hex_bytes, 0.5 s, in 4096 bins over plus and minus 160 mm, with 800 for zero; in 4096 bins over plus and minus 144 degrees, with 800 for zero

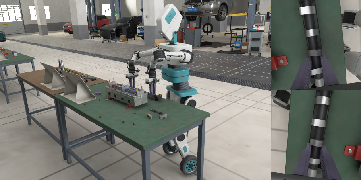R -63 721 2311, 0 100 0, -76 0 -64, 23. L 126 720 2086, 0 100 0, 77 0 64, 23. Base. Camera 763, -1 30 95, 100 5 0

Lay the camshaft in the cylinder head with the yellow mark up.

7FA8034E5800800800FF08067FC4C7800800800FF2800800800
